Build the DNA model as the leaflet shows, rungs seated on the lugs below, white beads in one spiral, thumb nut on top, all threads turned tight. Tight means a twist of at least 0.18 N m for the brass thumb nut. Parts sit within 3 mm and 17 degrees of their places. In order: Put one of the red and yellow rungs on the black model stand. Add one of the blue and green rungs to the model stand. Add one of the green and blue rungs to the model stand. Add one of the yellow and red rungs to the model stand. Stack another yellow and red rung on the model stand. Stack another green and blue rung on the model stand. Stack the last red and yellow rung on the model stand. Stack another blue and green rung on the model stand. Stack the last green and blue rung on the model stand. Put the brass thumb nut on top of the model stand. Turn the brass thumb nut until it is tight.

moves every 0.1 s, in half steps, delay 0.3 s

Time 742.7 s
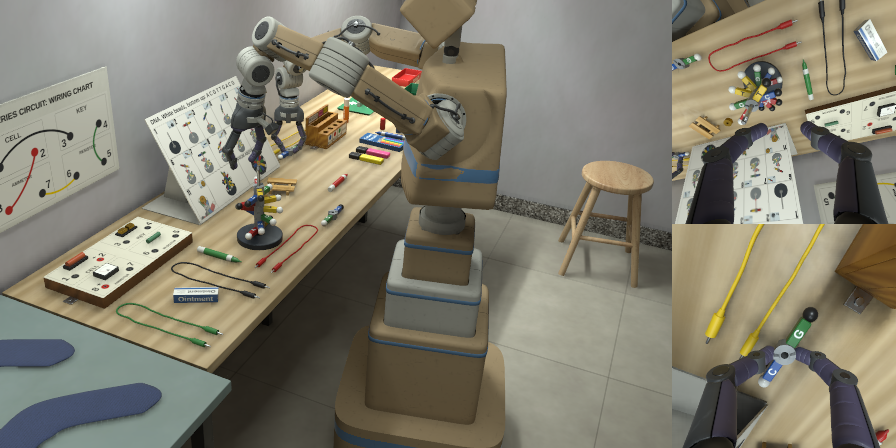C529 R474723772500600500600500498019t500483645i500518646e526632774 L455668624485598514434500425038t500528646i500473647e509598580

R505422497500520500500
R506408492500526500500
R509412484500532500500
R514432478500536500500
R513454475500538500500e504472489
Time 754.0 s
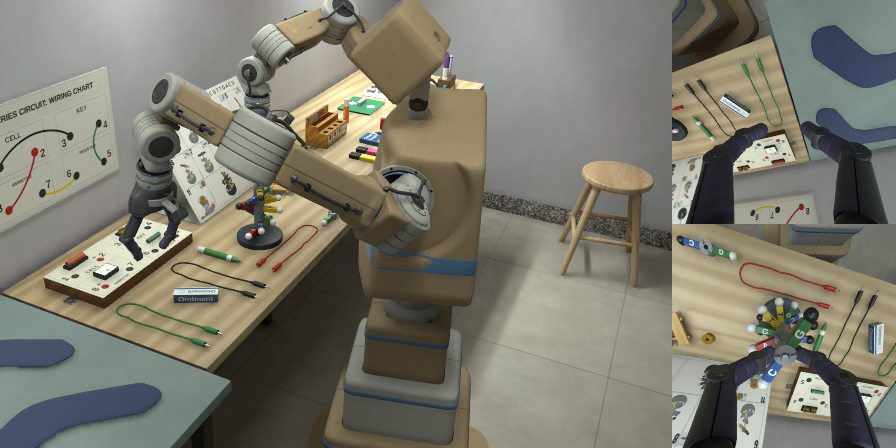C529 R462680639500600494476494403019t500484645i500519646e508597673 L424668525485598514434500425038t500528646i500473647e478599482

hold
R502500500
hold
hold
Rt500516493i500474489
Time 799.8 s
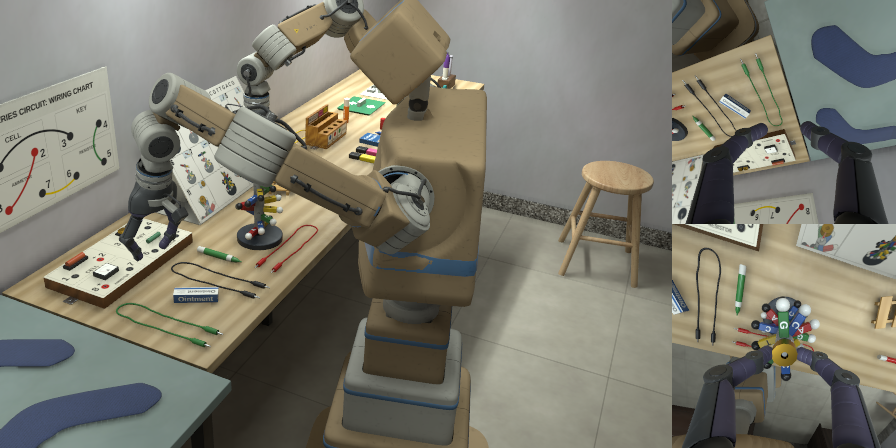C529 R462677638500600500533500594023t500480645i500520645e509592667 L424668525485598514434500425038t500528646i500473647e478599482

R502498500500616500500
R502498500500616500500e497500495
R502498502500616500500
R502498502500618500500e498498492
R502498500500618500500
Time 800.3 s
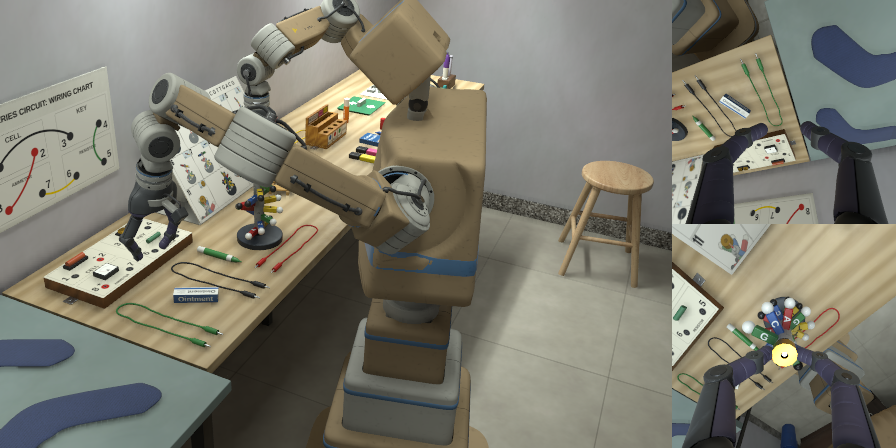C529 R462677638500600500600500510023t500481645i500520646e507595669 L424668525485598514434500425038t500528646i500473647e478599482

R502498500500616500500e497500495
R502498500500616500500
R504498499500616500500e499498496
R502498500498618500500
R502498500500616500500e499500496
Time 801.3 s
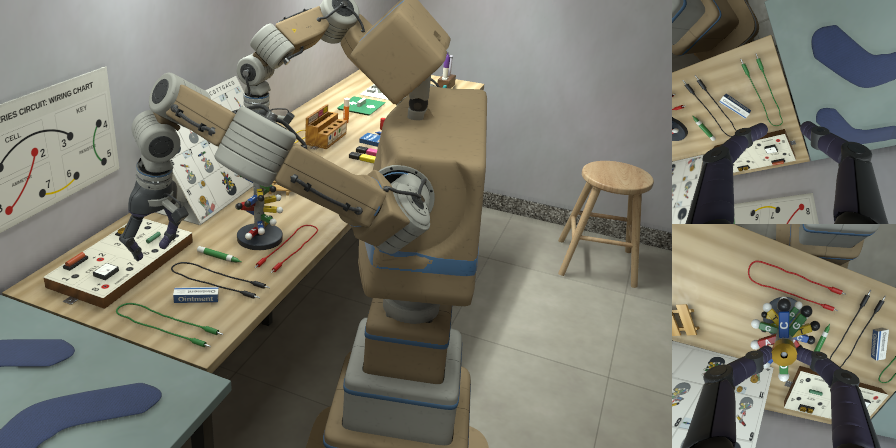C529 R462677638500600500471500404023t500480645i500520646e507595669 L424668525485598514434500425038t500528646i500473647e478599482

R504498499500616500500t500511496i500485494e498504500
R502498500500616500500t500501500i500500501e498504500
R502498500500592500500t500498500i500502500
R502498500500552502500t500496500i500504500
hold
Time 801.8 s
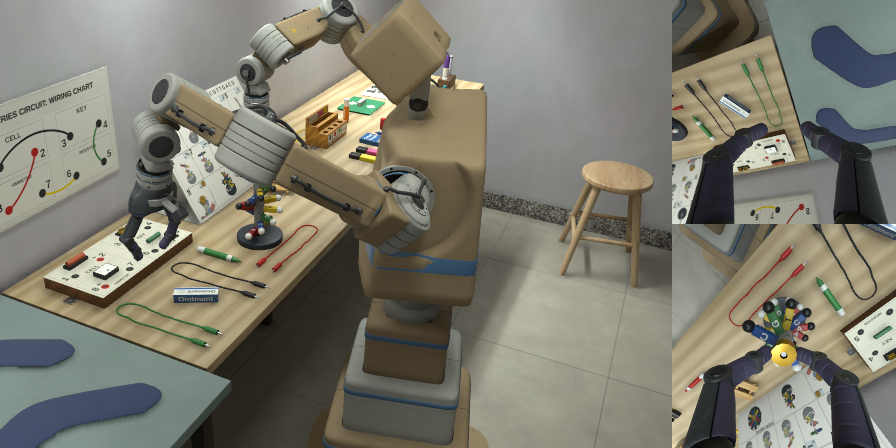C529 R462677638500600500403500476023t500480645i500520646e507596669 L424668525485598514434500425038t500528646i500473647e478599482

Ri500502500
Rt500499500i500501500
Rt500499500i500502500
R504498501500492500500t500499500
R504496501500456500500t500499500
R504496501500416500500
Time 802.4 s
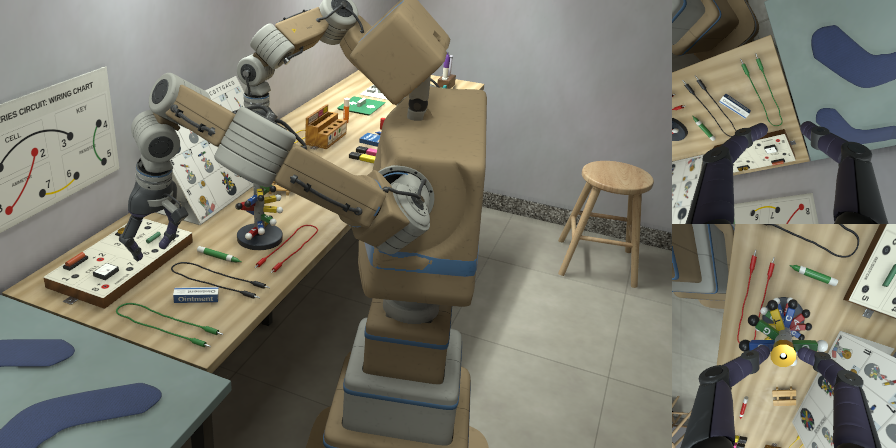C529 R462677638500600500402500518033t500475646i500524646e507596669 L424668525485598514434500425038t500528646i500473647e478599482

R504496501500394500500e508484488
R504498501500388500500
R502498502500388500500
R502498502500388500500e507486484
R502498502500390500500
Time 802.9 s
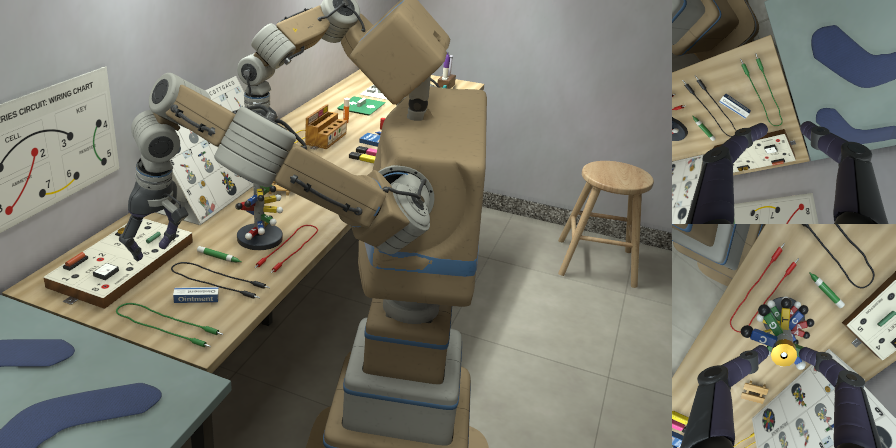C529 R462677638500600500404500471035t500474646i500526646e508594669 L424668525485598514434500425038t500528646i500473647e478599482

R502498502500388500500
R504498501500388500500e498498492
R502498502500390500500e496504499
R502498502500390500500
R502498500500390500500e495502497
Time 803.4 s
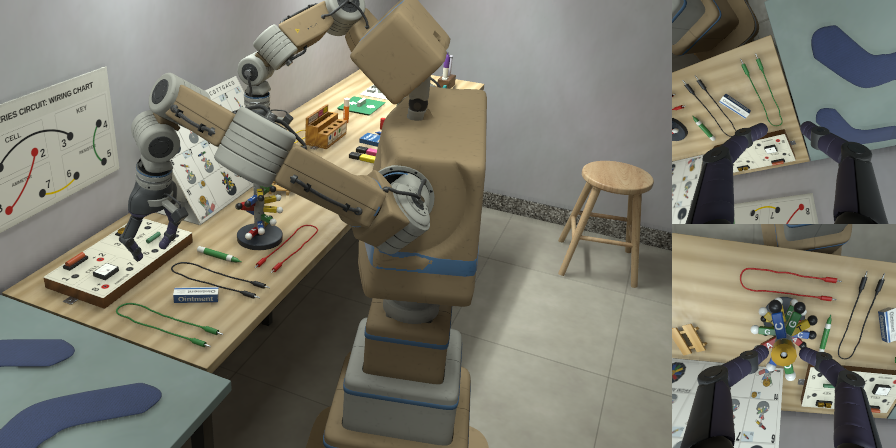C529 R462677638500600500472500404035t500474646i500526646e510590666 L424668525485598514434500425038t500528646i500473647e478599482

R504498499500388500500
R504498501500390500500e496506499
R502498502500390500500
R502498502500388500500e496504499
R502496502500388502500e494504501
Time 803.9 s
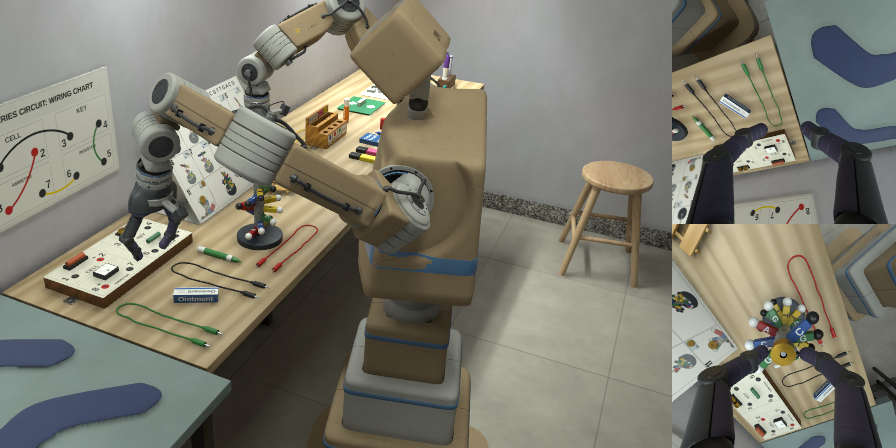C529 R462677638500600500571500429035t500474646i500526646e510590665 L424668525485598514434500425038t500528646i500473647e478598482

R504498501498390500500
R502498502500390500500e497502497
R502498502500388500500
R502498500500388502500e495504497
R504498501500388502500
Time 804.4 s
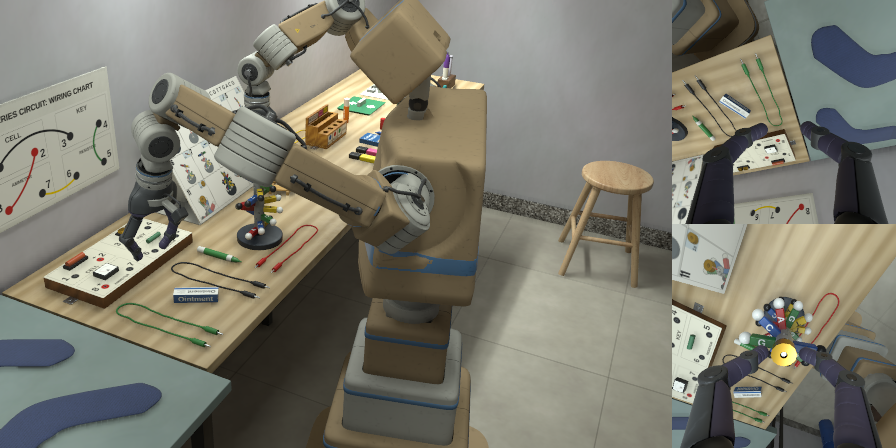C529 R462677638501600499598500519035t500474646i500526646e511590666 L424668525485598514434500425038t500528646i500473647e478598482

R504498501500390500500e494506501
R502496502500390500500t500505500i500495500
R502498500500388500500t500502500i500498500e494506499
R502498502500396500500t500508498i500488497
R502498502500432500500t500504500i500496500
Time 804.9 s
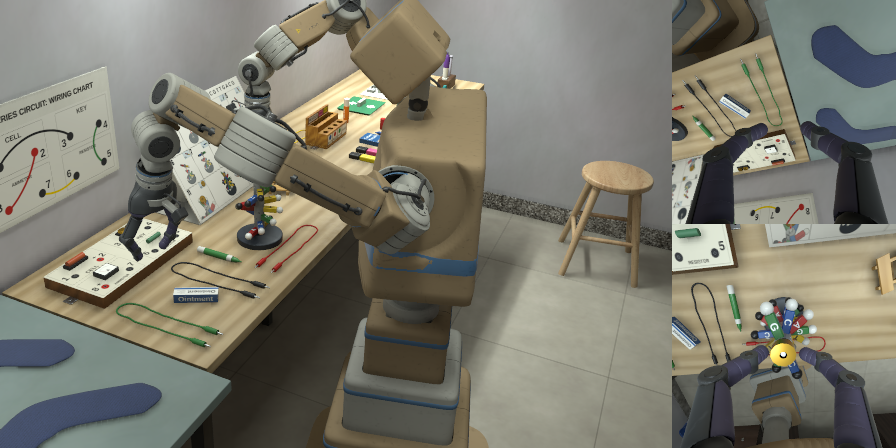C529 R462677638500600500547500588035t500474646i500526646e511590666 L424668525485598514434500425038t500528646i500473647e478598482

Rt500499501i500501501
Rt500508498i500490497
Rt500516494i500477491
R504498501500506500500t500521491i500470486
R504498501500542500500
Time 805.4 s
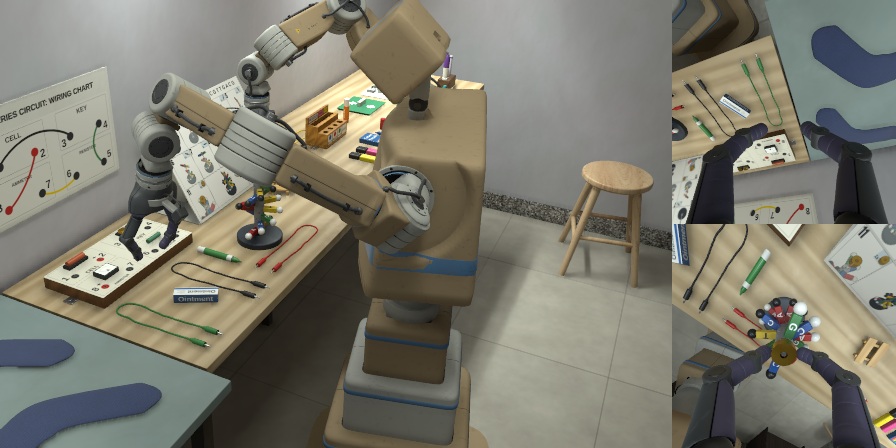C529 R462677638500600500480500598028t500477646i500522646e511589665 L424668525485598514434500425038t500528646i500473647e478598482

R504498501498584500500t500521491i500470486
R502498502498606500500
R502498502500612500500
R502498500500610500500
R504498499500612500500
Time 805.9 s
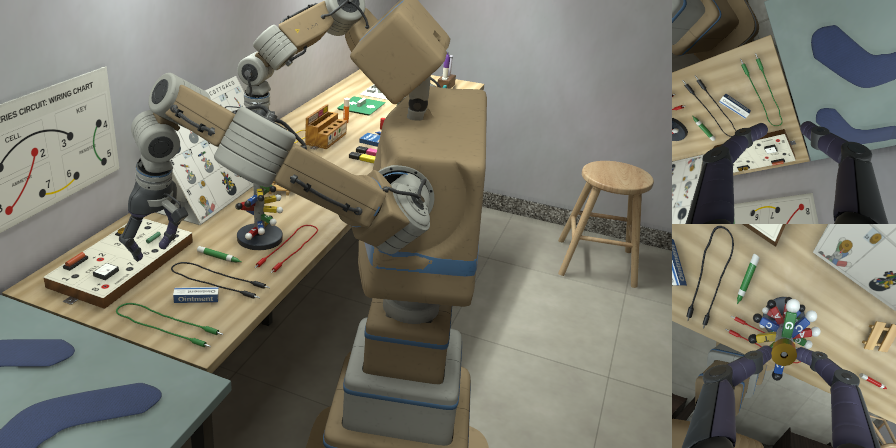C529 R462677638500600500508500600024t500480645i500520646e510591666 L424668525485598514434500425038t500528646i500473647e478598482

R504498501500610500500
R502498502500610500500e495504497
R502498502500612500500
R504498499500612500500e498498492
R504498499500610500500
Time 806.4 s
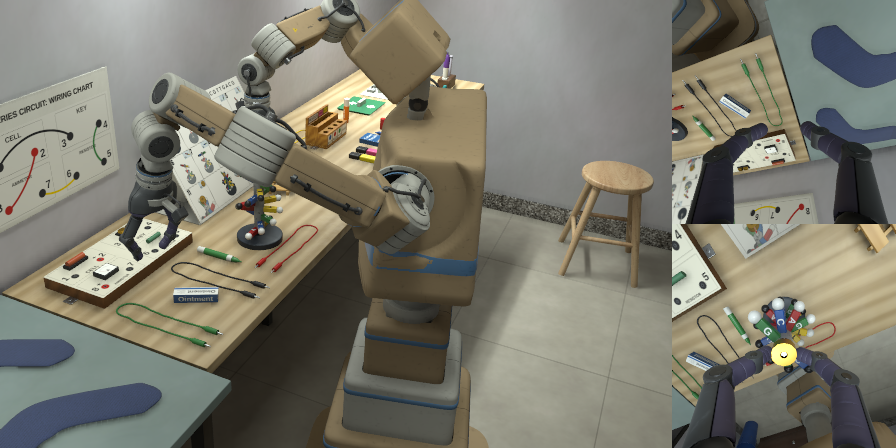C529 R462677638500600500587500549024t500480645i500520646e507595670 L424668525485598514434500425038t500528646i500473647e478598482

R504498501500612500500e499498494
R504498501498612500500
R504498501500610500500e497502497
R502498500500612500500e497502495
R502498500500610500500e498498492
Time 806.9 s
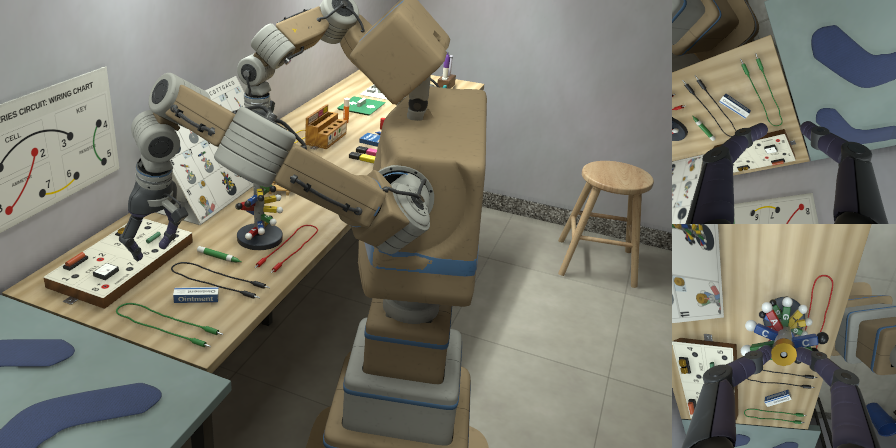C529 R462677638500600500589500454024t500480645i500520646e507595669 L424668525485598514434500425038t500528646i500473647e478599482

R502498500498610500500
R502498500498610500500e497502497
R502498502500610500500e497500495
R504498499500612500500e497500495
R502498500500610500500e495504497
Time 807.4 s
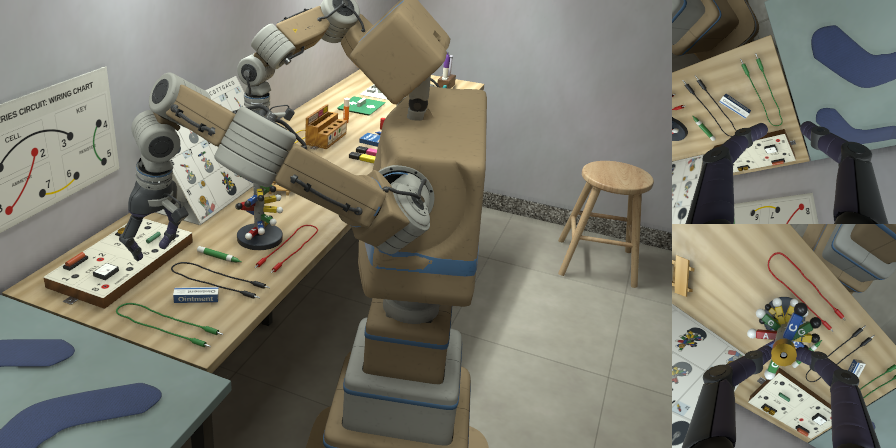C529 R462677638500600500503500400023t500480645i500519646e507596670 L424668525485598514434500425038t500528646i500473647e478599482

R502498502498612500500e495504497
R502498502500610500500e497502497
R502498500500610500500t500516494i500478491
R502498500500610500500t500505499i500492498e496504499
R502498502498606500500t500499500i500501500e498502498
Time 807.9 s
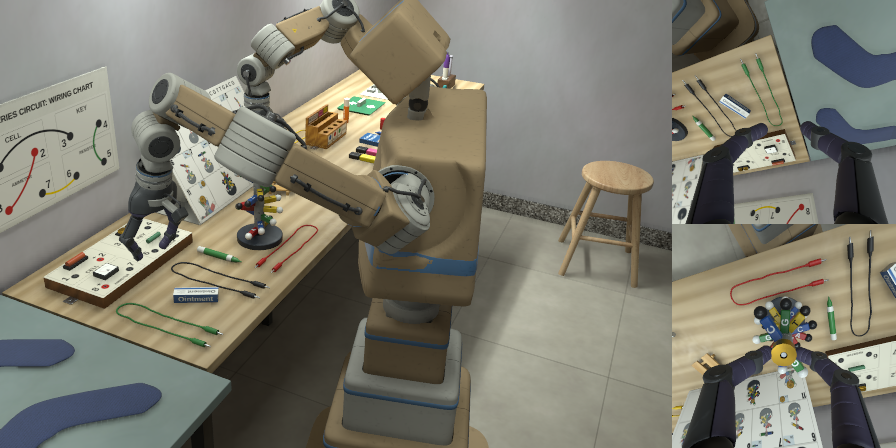C529 R462677638500600500418500442023t500480645i500519646e507595669 L424668525485598514434500425038t500528646i500473647e478599482

R504498501500568500500t500497500i500503500
Rt500497500i500503500
Rt500498500
hold
Rt500499500i500502500
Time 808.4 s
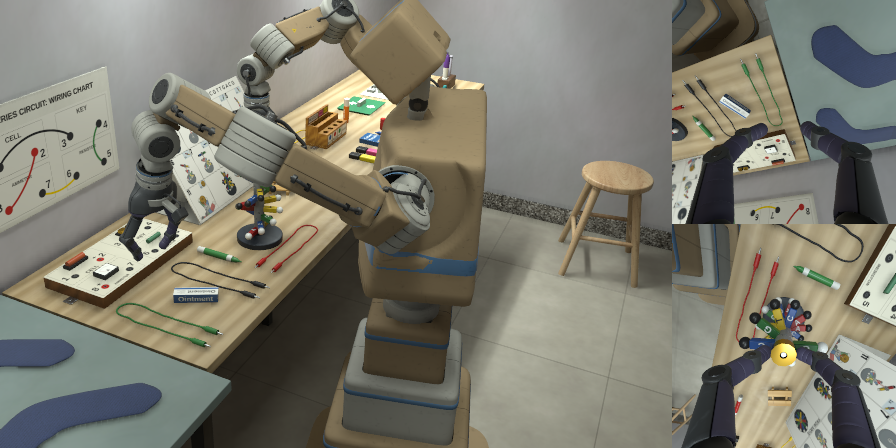C529 R462677638500600500401500517029t500477646i500522646e507596669 L424668525485598514434500425038t500528646i500473647e478599482

Rt500499500
R502498500500478500500t500499500i500502500
R502498500500436500500t500499500
R502496502498404500500
R504496501498392500500e510484490
R502498502500388502500
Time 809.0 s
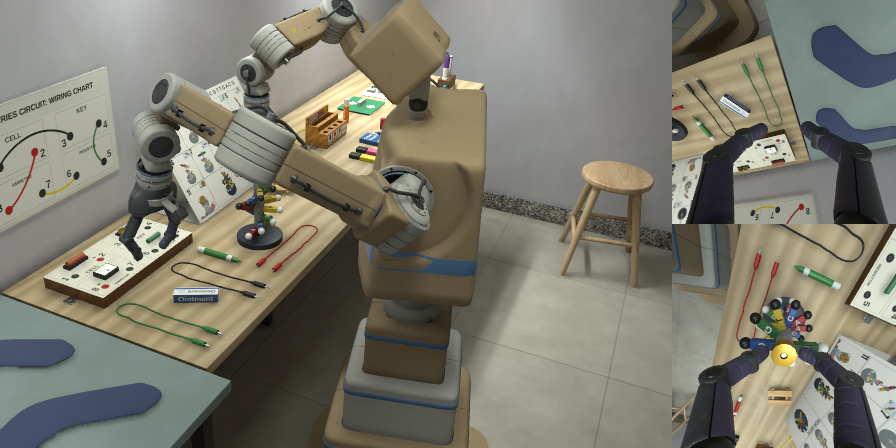C529 R462677638500600500400500497035t500474646i500525646e507595669 L424668525485598514434500425038t500528646i500473647e478599482

R504498501500390502500
R502498502500390500500
R502498502500388500500
R502498500500388500500
R504498501500392500500e497500497
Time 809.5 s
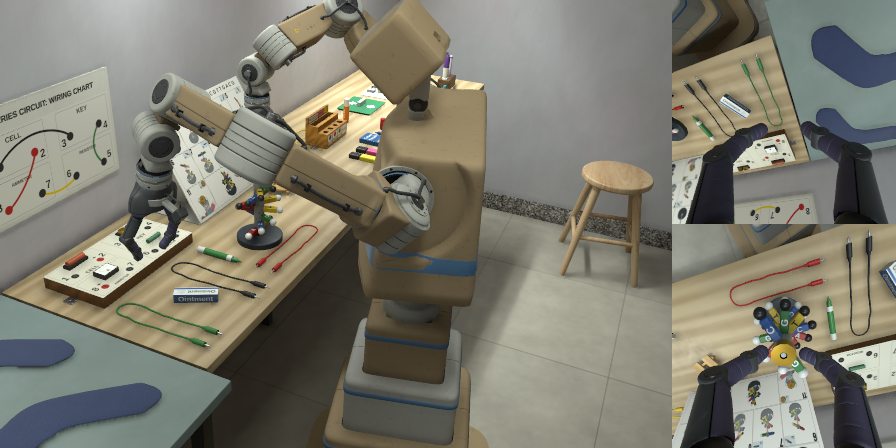C529 R462677638500600500437500422035t500474646i500525646e509592667 L424668525485598514434500425038t500528646i500473647e478599482

R504496501500388500500
R502498502500388500500e494506501
R502498502500390502500
R502498502500388502500e496504499
R502498502500388500500
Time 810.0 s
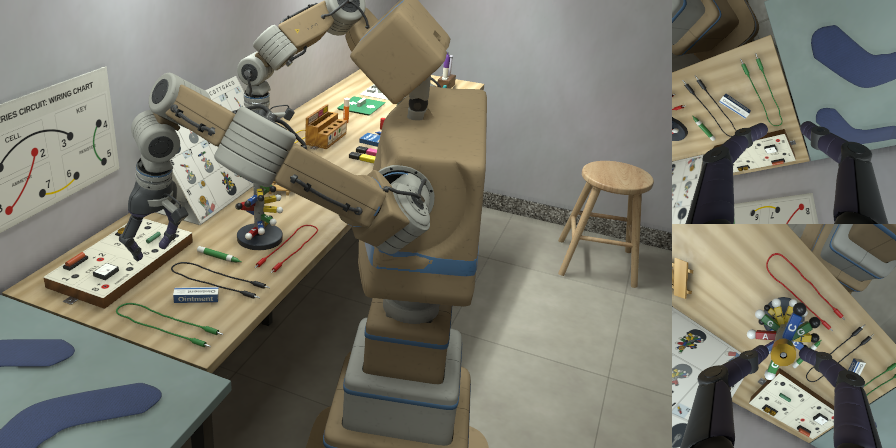C529 R462677638500600500530500405035t500474646i500525646e510590666 L424668525485598514434500425038t500528646i500473647e478598482

R504498501500388500500e495504497
R502498500500390500500e496504499
R502498500500388500500e494506499
R502498502500388500500
R504498501500390502500e498502498
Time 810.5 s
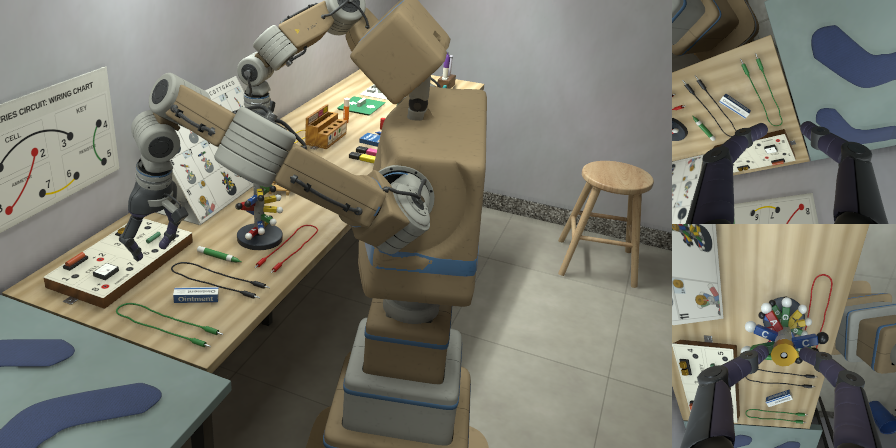C529 R462677638500600500596500471035t500474646i500525646e511590666 L424668525485598514434500425038t500528646i500473647e478599482

R504496501500390502500
R502498502500390500500e498502498
R502498502500390500500t500512500i500489500e494506499
R502498500500388500500
R502498502500414500500t500502500i500499500
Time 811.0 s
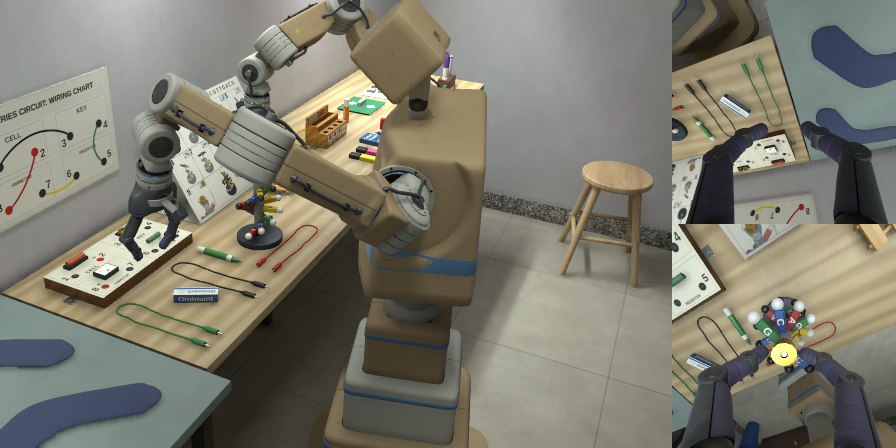C529 R462677638500600500577500563035t500474646i500525646e511590666 L424668525485598514434500425038t500528646i500473647e478599482

R504498501500454500500t500507496i500487495
Rt500517492i500473488
R502498502t500523489i500466483
hold
R502496502500524500500t500524489i500465483
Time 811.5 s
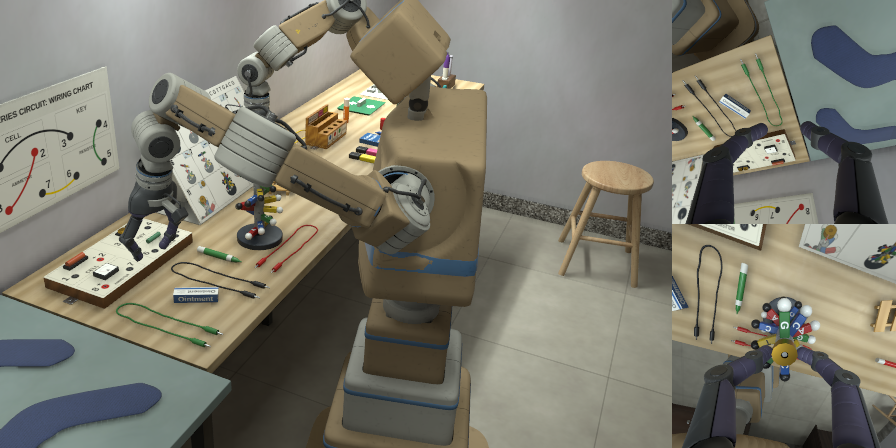C529 R462677638500600500519500598025t500480646i500521646e511589665 L424668525485598514434500425038t500528646i500473647e478599482

R502496502500568500500
R502496502500602500500
R502496502500614500500
R502496502500614500500
R502496502500616502500
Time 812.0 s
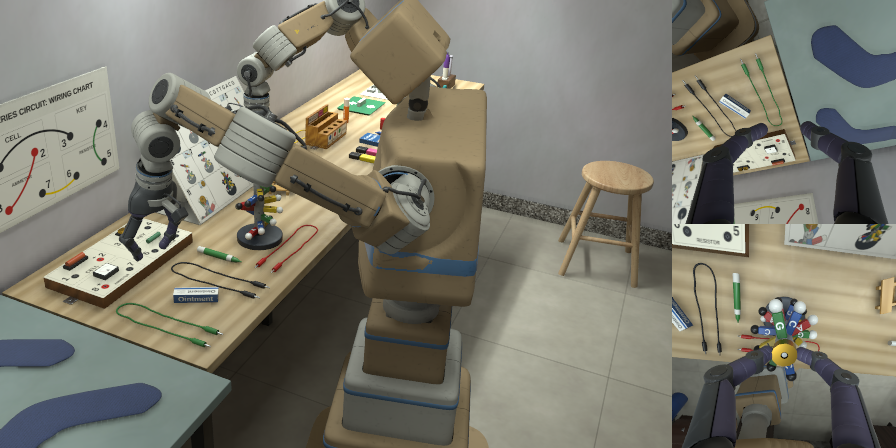C529 R462677638500600500548500588023t500480645i500520646e510590665 L424668525485598514434500425038t500528646i500473647e478599482

R502498502500616502500
R502500502500614500500e490514502
R502500502500614500500e493506497
R502502502500614500500e495504497
R502504502500616500500e496504499
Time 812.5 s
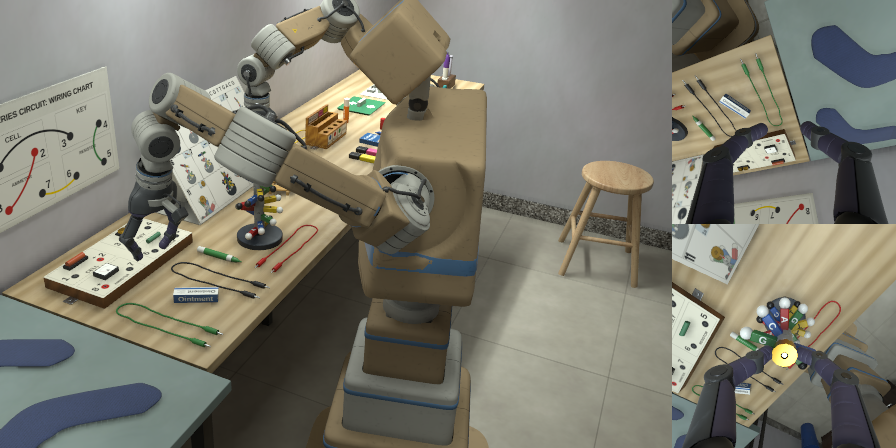C529 R462677638500600500600500505023t500481645i500520646e507595669 L424668525485598514434500425038t500528646i500473647e478598482

R502504502500616500500e496506499
R502506502500598500500e497502497
R502506502500562500500
R502506502500534500500
R502506502500524500500
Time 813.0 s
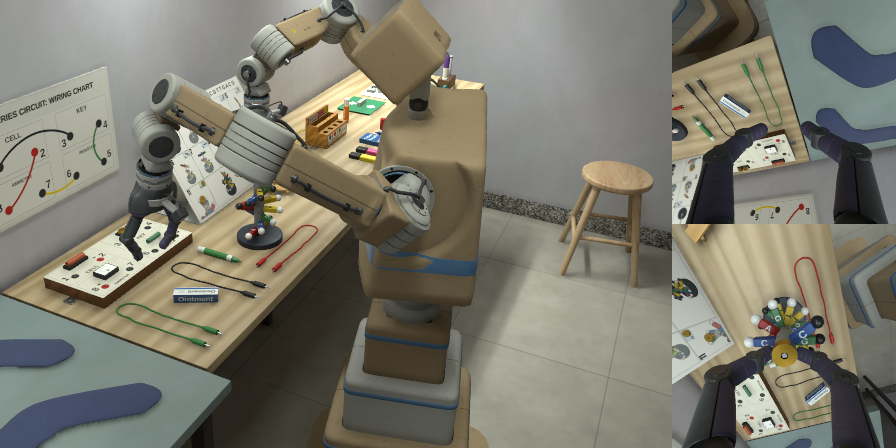C529 R462678638500600500558500418023t500481645i500520646e507596669 L424668525485598514434500425038t500528646i500473647e478599482

R502506502500522500500
R502506502500522500500
R502506502500522500500
R502506502500522500500
R502506502500520500500e497502497
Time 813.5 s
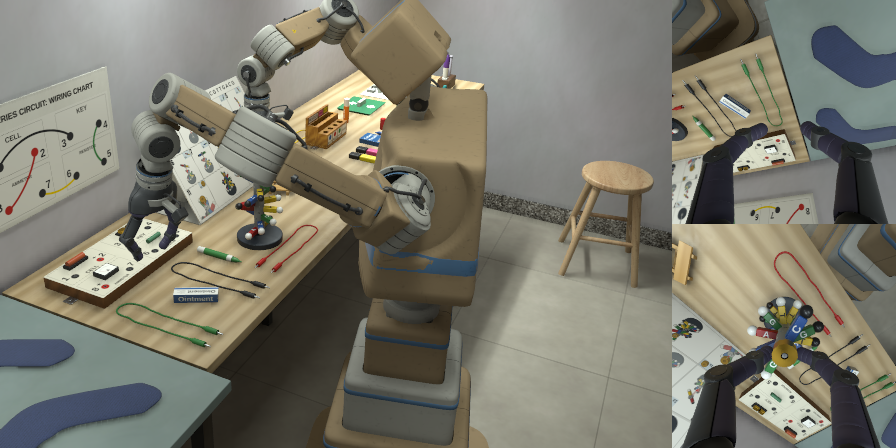C529 R462678639500600500531500405023t500481645i500520646e507596670 L424668525485598514434500425038t500528646i500473647e477599482

R502506502500522500500
R502506502500522500500e501496494
R502506502500522500500
R502504502500522500500
R502506502500520500500
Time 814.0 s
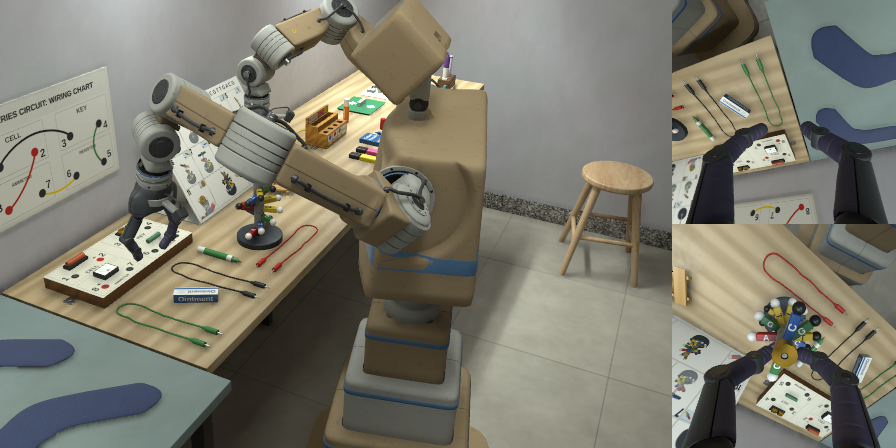C529 R462678639500600500511500401023t500481645i500520646e507596670 L424668525485598514434500425038t500528646i500473647e477599482

R502506502500520500500
R502506502500522500500
R504506501500522500500
R504504501500522500500
R504504499500522498500
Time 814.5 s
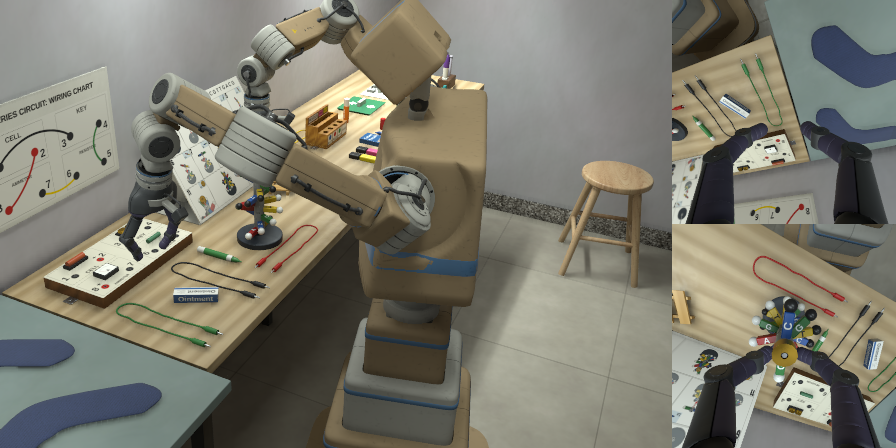C529 R462678639500600500489500401023t500481645i500520646e507596670 L424668525485598514434500425038t500528646i500473647e477599482

R504504499500522498500e498496492
R504504499500522500500
R504504501500522500500
R504504501500520500500
R502504502500514500500
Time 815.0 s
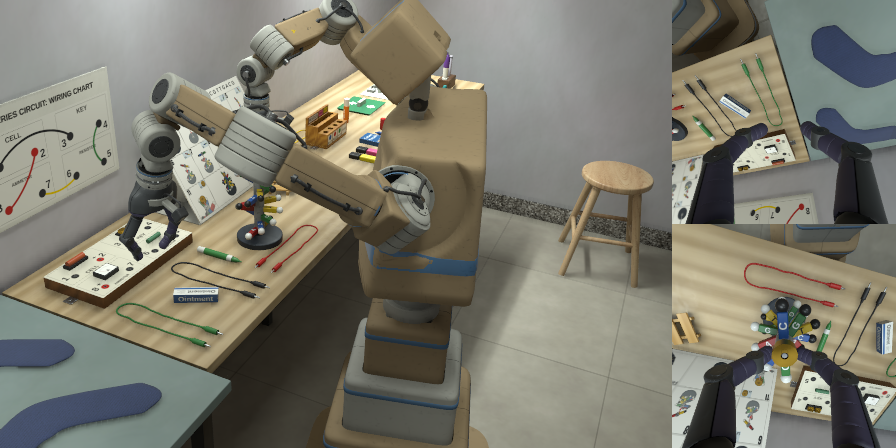C529 R462678639500600500470500405023t500481645i500520646e507596669 L424668525485598514434500425038t500528646i500473647e477598482

R502502502500510500500
R502502502500508500500
R502502500500508500500
R502498502500500500500
hold
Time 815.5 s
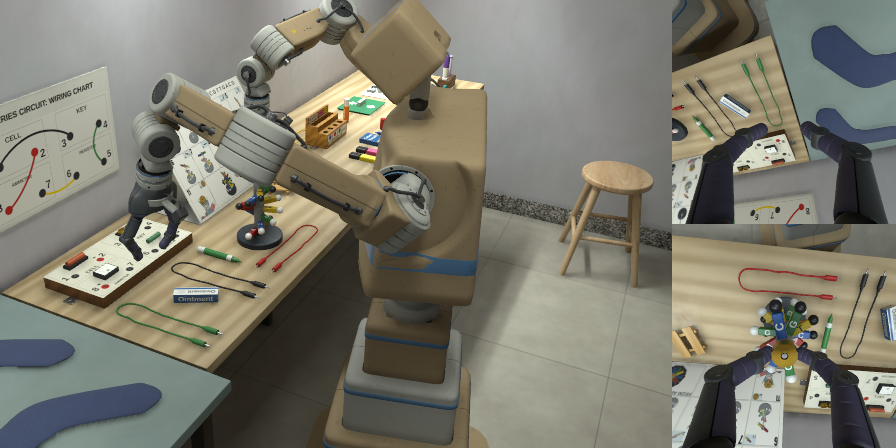C529 R462678639500600500459500409023t500481645i500520646e507596670 L424668525485598514434500425038t500528646i500473647e477598482

hold
Rt500522490i500465482
hold
Rt500520491i500468484
R502496502t500510497i500485495
R502494502t500499500i500500501
R504478501t500498500i500502500
R504460501t500496500i500504500e517472482
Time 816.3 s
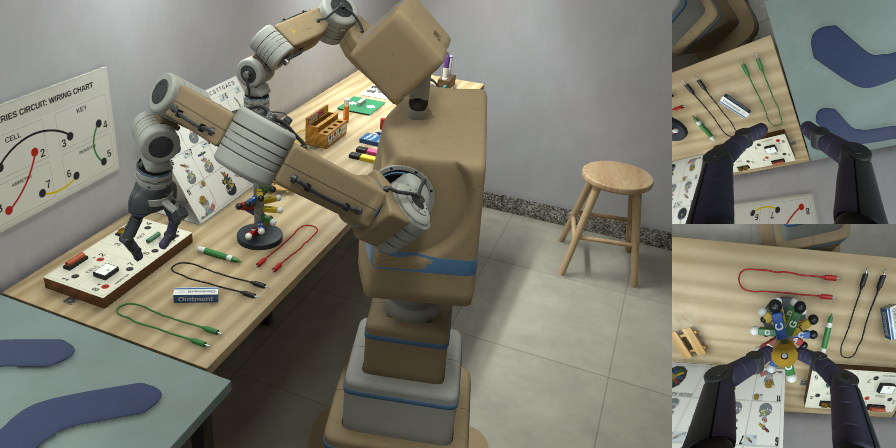C529 R462678639500600500459500409023t500481645i500520646e507596670 L424668525485598514434500425038t500528646i500473647e478598482

R517442504t500487500i500512499e530460485
R535432511t500484501i500516500e541458499
R555436519t500488500i500512500e554458515
R569448526t500494500e563462527
R567464526
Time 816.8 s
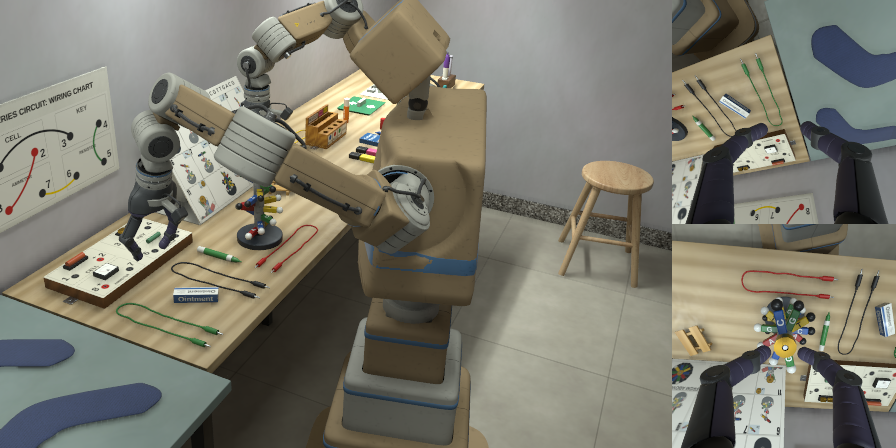C529 R463671639500600500459500409036t500474646i500526647e510591668 L424668525485598514434500425038t500528646i500473647e478598482

R556474521
R531486512
hold
R504496499
hold
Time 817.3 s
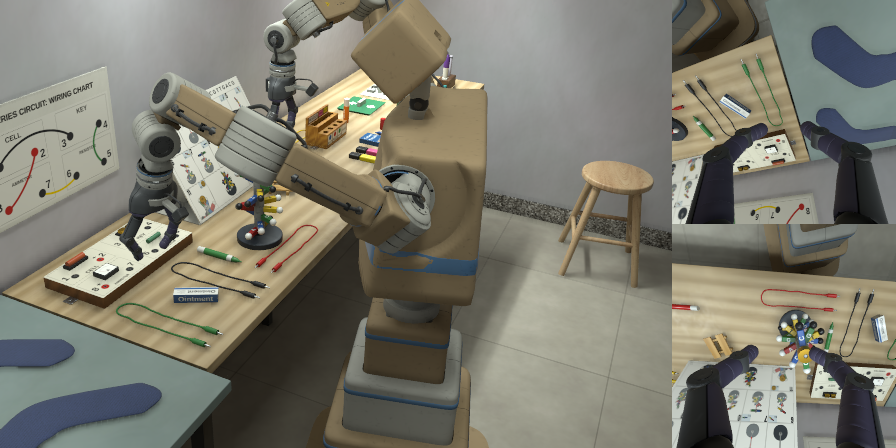C529 R477659644499600500459499409059t500462646i500537647e525583675 L424668525485598514434500425038t500528646i500473647e477598482

hold
hold
hold
hold
hold
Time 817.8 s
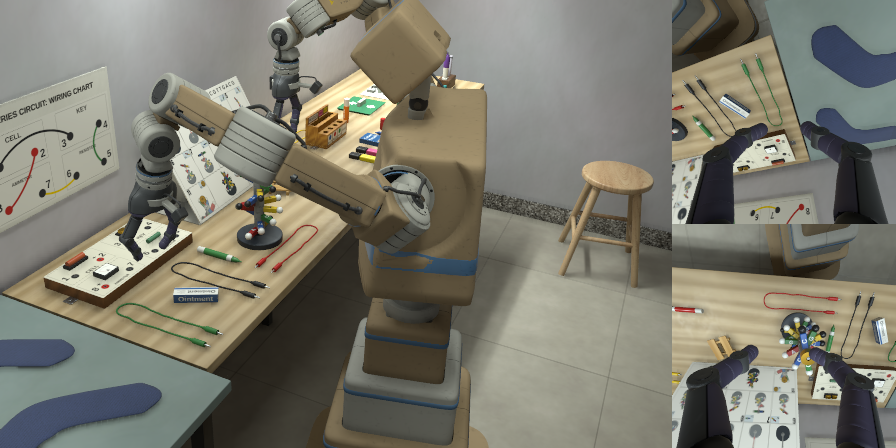C529 R478659645500600500459500409059t500462646i500537647e526583676 L424668525485598514434500425038t500528646i500473647e477598482

hold
hold
hold
hold
hold
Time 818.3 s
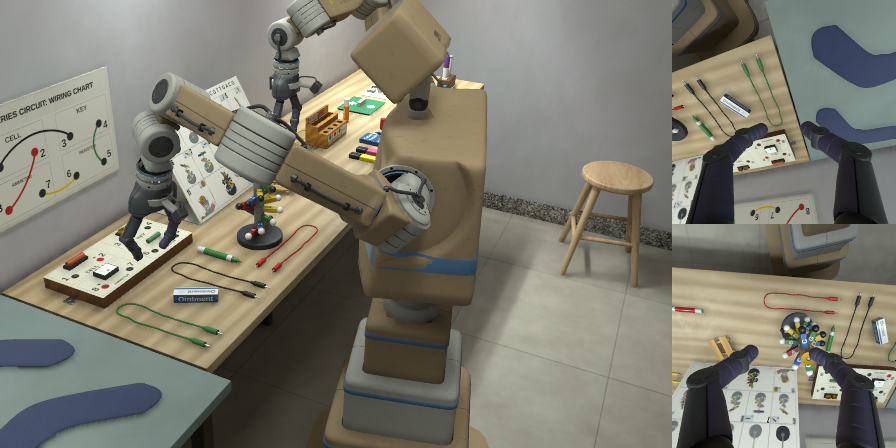C529 R478659645500600500459500409059t500462646i500537647e526583676 L424668525485598514434500425038t500528646i500473647e477598482

done
